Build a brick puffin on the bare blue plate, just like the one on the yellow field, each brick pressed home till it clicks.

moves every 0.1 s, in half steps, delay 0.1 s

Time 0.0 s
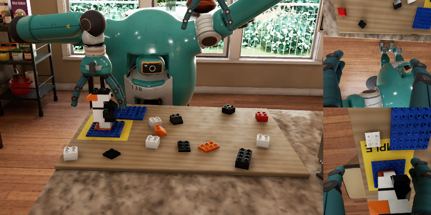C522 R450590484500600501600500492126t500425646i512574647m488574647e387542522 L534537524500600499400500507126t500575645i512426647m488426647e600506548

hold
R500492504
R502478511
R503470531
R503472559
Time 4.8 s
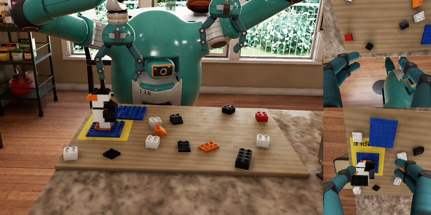C522 R467567482500600501600500506075t500449646i512541647m488541647e399529505 L542551496500600500402500519074t500551646i512460642m488460642e605509535

R487492440498490501500t500509500i500494500m500494500e511490498 L485546437500526500500t500491494i500509491m500509491e478516460
R487502440498490501500t500509500i500495500m500495500e514502492 L484548439498526501500t500491490i500503496m500503496
R487504440500490500500t500511500i500496500m500496500 L484546439498528501500t500489487i500502499m500502499
R487510440500488500500t500500499i500498500m500498500 L485550437500528500500t500489491
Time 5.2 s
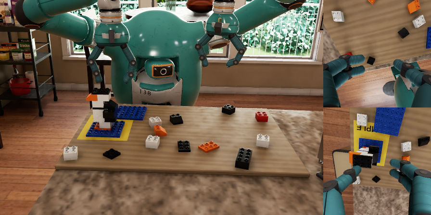C522 R464566470500600500599500513055t500460646i512532647m488532647e401527504 L538561482500600500408500538051t500538638i512470631m488470631e600513526

R487512440498488501500t500507499i500492499m500492499 L485548437500528500500t500493501i500505499m500505499
R488514442498490501500t500504500i500499500m500499500 L484546439498528501500t500506505i500501500m500501500
R489516443498490501500 L484546439498526501500t500503499
R490524445498490501500t500503500i500499500m500499500 L484548439498526501500t500499494
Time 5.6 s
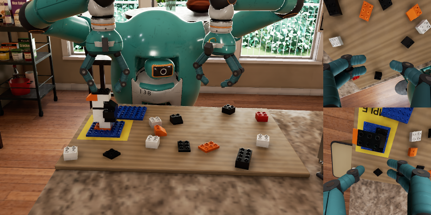C522 R461569457500600501598500522044t500467645i512528647m488528647e405530501 L535572469500600500418500557044t500534636i512473631m488473631e594519517

R490532450500492500500i500501500m500501500 L484548439498526501500t500495494i500499500m500499500
R492540460500494500500 L486550438500524500500t500497498i500502499m500502499
R493546474497494499500 L485552441500522500500t500494499i500506498m500506498
R497548488e493516497 L487552447498520501500t500499500i500499500m500499500
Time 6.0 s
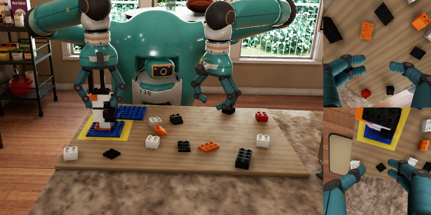C522 R459576447500600501596500527043t500469645i512529647m488529647e409534499 L531582456500600501430499571040t500530630i512473630m488473630e586526509

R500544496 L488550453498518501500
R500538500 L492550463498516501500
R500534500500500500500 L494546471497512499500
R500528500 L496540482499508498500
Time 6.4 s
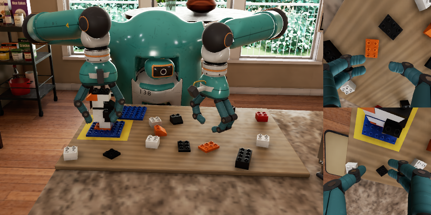C522 R459585446500600500596500528043t500469645i512529647m488529647e408538498 L529593446500600500440500580040t500529630i512472630m488472630e579533503

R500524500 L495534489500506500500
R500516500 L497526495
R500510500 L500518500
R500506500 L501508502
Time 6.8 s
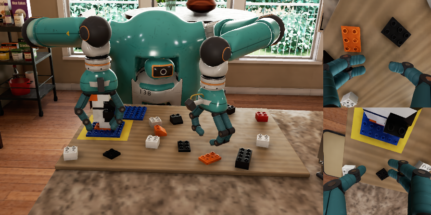C522 R459590446500600500596500529043t500469645i512529647m488529647e407540498 L528600444500600500443500582041t500529630i512472630m488472630e577538501

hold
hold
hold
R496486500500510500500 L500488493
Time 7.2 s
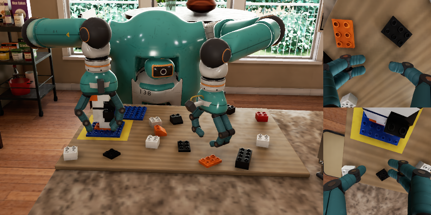C522 R459590446500600500596500528043t500469645i512529647m488529647e407541498 L528601444500600500443500582041t500529630i512472630m488472630e577538501

R488476500500524500500 L499476479
R476482498500546500500 L498478454500502500500
R468500498500560500500 L496490432
R474514499500554500500 L496500428
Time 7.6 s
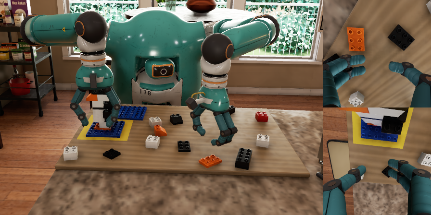C522 R455587446500600500600500504043t500469645i512529647m488529647e405539499 L528597438500600500443500582041t500529630i512472630m488472630e572538500

R486520499500538500500e489500505 L495506438
R496514500500518500500 L499512461
L500516481
R501502502500500500500 L503514493
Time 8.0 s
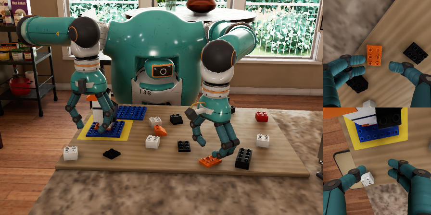C522 R452590446500600500598500481043t500469645i512529647m488529647e403539500 L527598427500600501443499582041t500529630i512472630m488472630e555543496

hold
R499500498 L502500499
hold
hold
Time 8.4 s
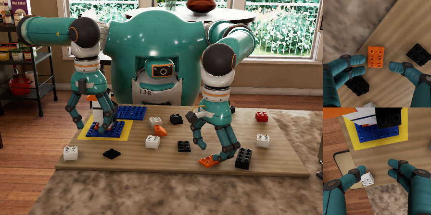C522 R452590446500600500598500481043t500469645i512529647m488529647e403539500 L527600426500600500443500582041t500529630i512472630m488472630e554544496

L500502496
L498506492
L499514494
L499520498
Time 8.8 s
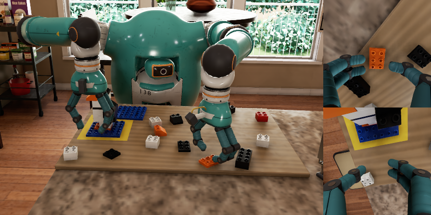C522 R452590446500600500598500481043t500469645i512529647m488529647e403540500 L527601425500600500443500582041t500529630i512472630m488472630e552545496

L502522499
L502518499t500496500i500504500m500504500
L500510500t500492500i500507500m500507500
L498504501t500498499i500501500m500501500
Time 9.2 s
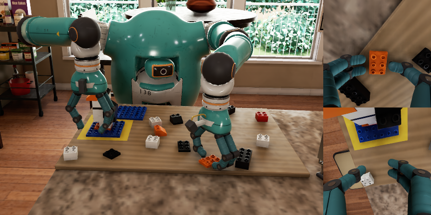C522 R452590446500600500598500481043t500469645i512529647m488529647e403540500 L527605425500600500443500582037t500527630i512473630m488473630e551547496

L500502500t500499500i500502500m500502500
Lt500499500i500505500m500505500
Lt500497500i500505500m500505500
Lt500496500i500505500m500505500
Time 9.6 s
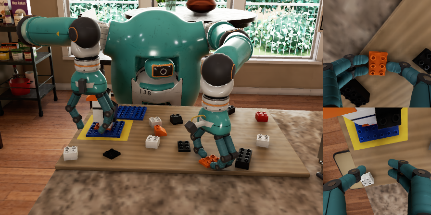C522 R452590446500600500598500481043t500469645i512529647m488529647e403539500 L527605425500600500443500582029t500524630i512478630m488478630e552547496

Lt500500499i500500499m500500499
Lt500498498i500501499m500501499
L500498500
L498482501t500497499i500503499m500503499
L494466509500502500500
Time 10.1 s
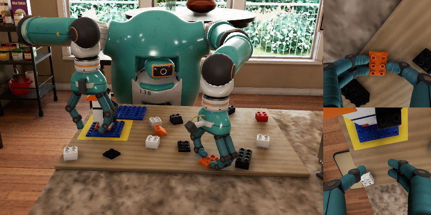C522 R452590446500600500598500481043t500469645i512529647m488529647e403540500 L527605425500600500443500582027t500523629i512479630m488479630e551547496

L477458528500508500500t500497499i500503499m500503499
L460460550500512500500t500496499i500504499m500503499
L445472571500516500500t500495498m500504499
L434484584500522500500t500495498i500504499m500504499
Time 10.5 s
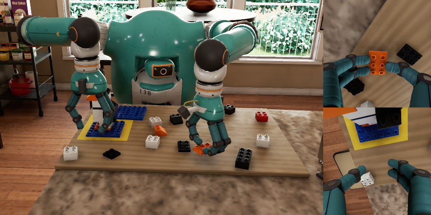C522 R452590446500600500598500481043t500469645i512529647m488529647e403539500 L522597431500600500448500585026t500523629i512480630m488480630e558541497

L428494593501526502500e532474511
L426498594501528502500i500505499m500505499e517476508
L427502596503530501500t500494498e503482505
L426500594503530501500
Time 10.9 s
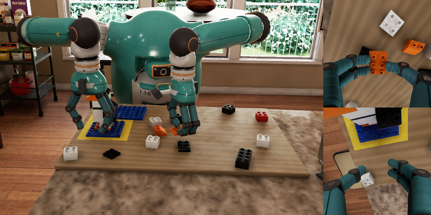C522 R452591446500600500598500481043t500469645i512529647m488529647e403540500 L508595450500600499464501593025t500523629i512480630m488480630e565535499

L426500594501530502500
L427500591500530500500
L427500591502530499500
L427502591503528501500
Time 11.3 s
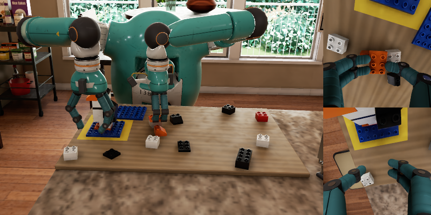C522 R452590446500600500598500481043t500469645i512529647m488529647e403540500 L490595473500600500488500599025t500523630i512480631m488480631e560532499

L428502590501526502500
L431502586501522502500e447486502
L441506576500518500500e447492502
L451510562502512499500e456500501
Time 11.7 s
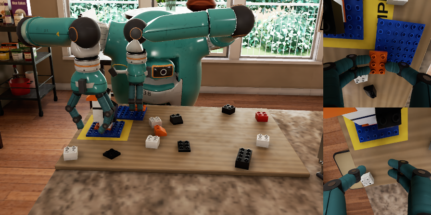C522 R452590446500600500598500481043t500469645i512529647m488529647e403540500 L477596490500600500505500600025t500523630i512480631m488480631e552530499

L470516539503506501500e469504500
L486522516e487508498
L497520502
hold
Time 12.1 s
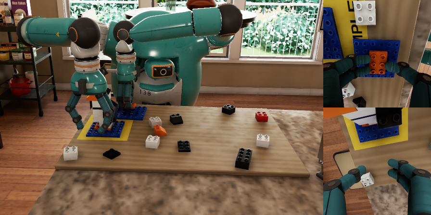C522 R452590446500600500598500481043t500469645i512529647m488529647e403540500 L470599500500600501511499599025t500523630i512480631m488480631e545531499

hold
hold
L501504497498500501500
L501508495497498499500
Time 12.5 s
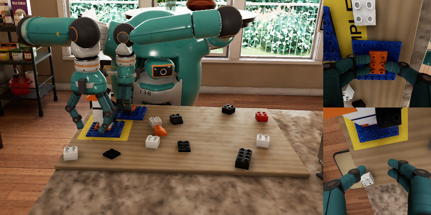C522 R452590446500600500598500481043t500469645i512529647m488529647e403540500 L470601500500600501511499599025t500523630i512480631m488480631e544532499

L502508496
L499506498
L500506500
L500506500t500492496i500506497m500506497
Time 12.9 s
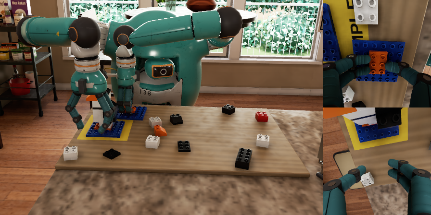C522 R452590446500600500598500481043t500469645i512529647m488529647e403540500 L470602499500600500510500599025t500523630i512480631m488481631e544532499

L500508500t500487493i500510495m500510495
L500512500t500484491i500513493m500513493
L500518500
L500522500500500500500
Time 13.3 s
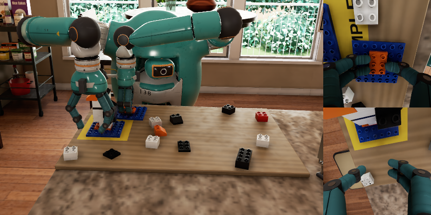C522 R453590446500600500598500481043t500469645i512529647m488529647e403540500 L470603499500600500510500600025t500522629i512481630m488481630e544532499

L500526500t500485493i500512495m500512495
L500524500t500487494i500510496m500510496
L500524500t500490496i500508497m500508497
Lt500492497i500506498m500506498
Lt500495500i500504500m500504500
hold
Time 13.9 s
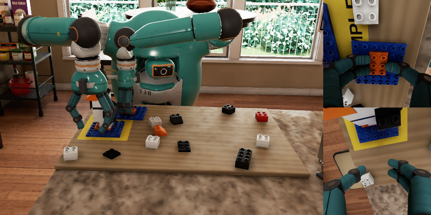C522 R453590446500600500598500481043t500469645i512529647m488529647e403540500 L470604499499600499510501599025t500523628i512481629m488481629e544533499

Lt500497500i500502500m500502500
L501518502t500499500i500501500m500501500
L501514502t500501500i500499500m500499500
L501508502t500502500i500498500m500498500
R503498501 L501504502t500504501i500496501m500496501
R513488502 L501502502t500505501i500495501m500495501
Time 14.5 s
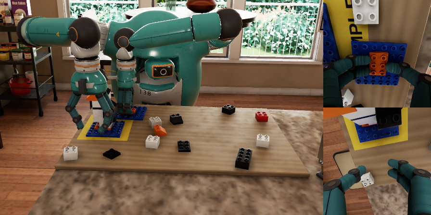C522 R452590446500600500598500481043t500469645i512529647m488529647e403540500 L470604499500600499510501600025t500523627i512481628m488481628e544533499

R530482503 L501498502t500506501i500494501m500494501
R563488504 L501498502t500506501i500495501m500495501
R596500507 L500496500t500505502i500495501m500496501
R615508508e585496479 L502482499t500507502i500495501m500496501
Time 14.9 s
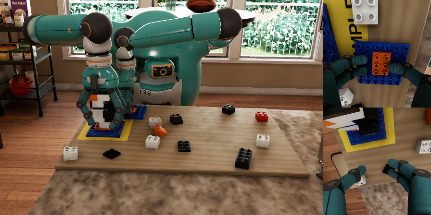C522 R465588447500600500598500481043t500469645i512529647m488529647e412539496 L470603499500600499510501599037t500529628i512474629m488475629e544533499

R617512508 L509466499500498500500t500506502m500496501
R601514509 L542468503500490500500t500505502i500498501
R581518507 L579480506500482500500
R553520503 L605490507500474500500t500500501
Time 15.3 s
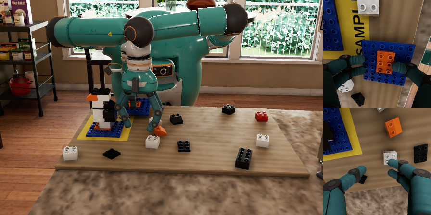C522 R485591448499600501598501481043t500469645i512529647m488529647e426539494 L476598499500600499505501600047t500535630i512471630m488471630e548530499

R531520500 L615494508500466500500e611482521
R510514501 L617498508502460499500t500498499e612484530
L616498509502458499500t500497499e610490538
L617498508501458497500t500497499e611496547
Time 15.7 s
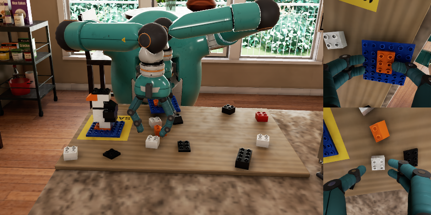C522 R491594448500600500598500481043t500469645i512529647m488529647e433541493 L500597500499600499479500598047t500534630i512471630m488471630e572526503

L617496508501456497500e610496557
L617500508502456499500t500498499e603502566
L615498508502458499500e601500577
R500502500 L613500509502462499500e589506581
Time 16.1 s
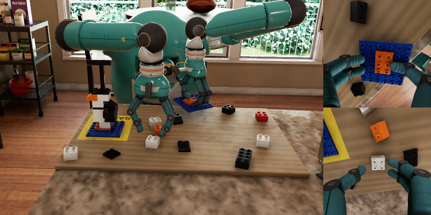C522 R491593448500600500598500481043t500469645i512529647m488529647e432541493 L526596502500600500449500586044t500532630i512471630m488471630e596526515

L606502508501468497500t500499500e578508582
L590504506499474498500e562508575
L572506503500482500500
L546512502500490500500
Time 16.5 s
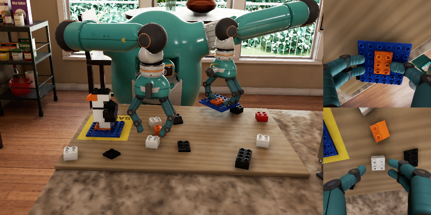C522 R491594448500600500598500481043t500469645i512529647m488529647e432542493 L547596503500600500431500572043t500531629i512471630m488471630e614528533

L524518502501494497500
L509512499
Lt500500501m500499502
Li500499501
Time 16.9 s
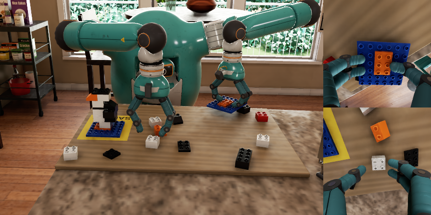C522 R491594448500600500598500481043t500469645i512529647m488529647e432541493 L552598503501600500428501569043t500531629i512471630m488472628e618529538

Lm500498503
Li500499501
R502502499 Lm500497504
R503516498
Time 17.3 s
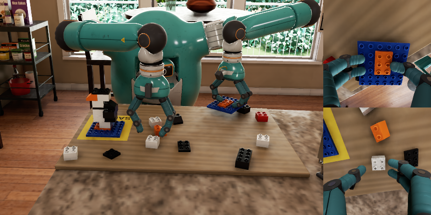C522 R491594448500600500598500481043t500469645i512529647m488529647e433541493 L552598503501600500428501569043t500532630i512471631m488472629e618529538

R506530499t500504500i500496500m500496500 Li500499500
R504532500t500512500i500489500m500489500
R502524499t500506499i500495499m500495499
R500514500t500502500i500498500m500498500 Lt500500499i500500499
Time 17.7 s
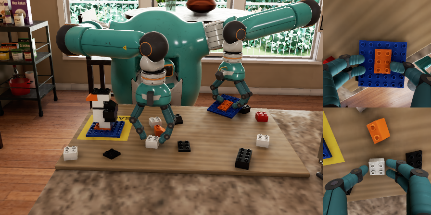C522 R492599448500600500598500481030t500476645i512523647m488523647e433544492 L552598503501600500428501569043t500531630i512470631m488471631e618529538

R500508500t500504499i500497499m500497499
Rt500515496i500488497m500488497 Lm500497501
Rt500523491i500481494m500481494
Rt500526488i500479492m500479492
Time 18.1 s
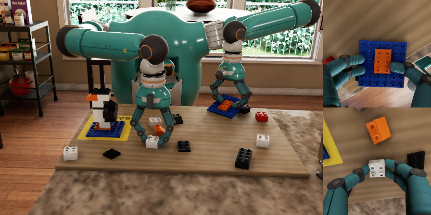C522 R492600448500600500598500481026t500478645i512521646m488521646e433545492 L552598503501600500428501569043t500531629i512470630m488471630e618529538

Rt500525489i500480493m500480493
R500498500t500523490i500481493m500481493 L502500499501500502500m500497502
R502482503500504500500 L505490490501492502500
R511464510500514500500t500522491i500482494m500482494 L513478476501482502500
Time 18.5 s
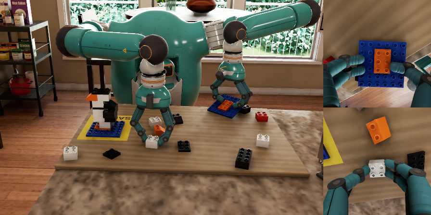C522 R492600448500600500598500481026t500479645i512521646m488521646e433545492 L553598503501600500427500569044t500531629i512470630m488470631e618529538

R533456531500532500500e513468506 L527474456500458500500m500499500
R558460556500550500500e526462508 L539476437500434500500m500502499
R574472572500566500500e535474507 L543482432500422500500
R579486576500576500500e544484506 L539484434499420498500
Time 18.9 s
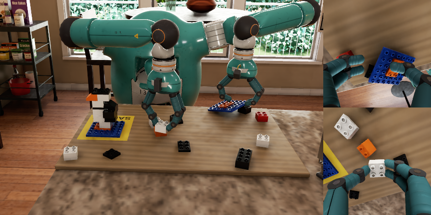C522 R500591456500600500589500454026t500479645i512521646m488521646e436539493 L559593492500600501407500538044t500531629i512470630m488469631e618529539

R575498574500580500500e542490507 L537488438499420498500
R569498568499580498500e545486508 L537488438499420498500
R567500567499580498500e546488510 L538490439500420500500
R567498564500578500500e551488514 L539490437499422498500
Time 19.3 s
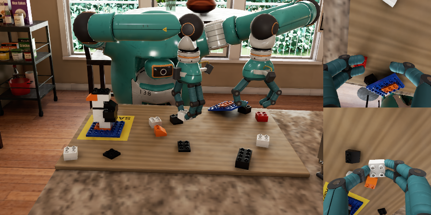C522 R518590473500600500542500409026t500479645i512521646m488521646e448535495 L568590477500600501404500471044t500531629i512470630m488470631e616528535

R567502564502580499500e554486516 L540492436499426498500
R567502564501580497500t500521492 L540496438499436498500
R568500569499580498500 L530504454499456498500
R571500571500578500500 L516512472500476500500
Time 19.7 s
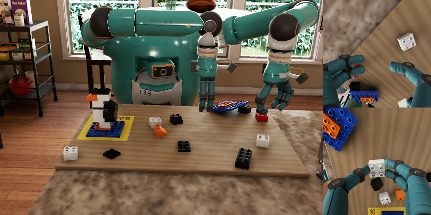C522 R531590486500600500492500400026t500478645i512521646m488521646e457533498 L576589465500600500426500433044t500531629i512470630m488470631e613528531

R576500575502576499500 L506510487498490501500
R576502575501572497500
R568504569499560498500e563490539 L501500502499500498500
R555508556500542500500e553490538
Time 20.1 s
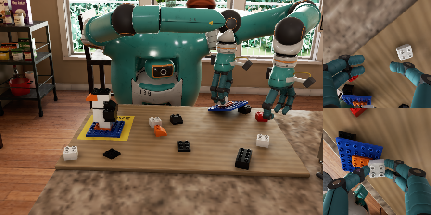C522 R547591501500600501442501419026t500478645i512521646m488521646e472531504 L577590462500600500431500428044t500531629i512470630m488470631e612529529

R533518531500524500500e534504521
R512524512e511514503
R501520502e502512496
Ri500483494m500483494e501508497 L501500497
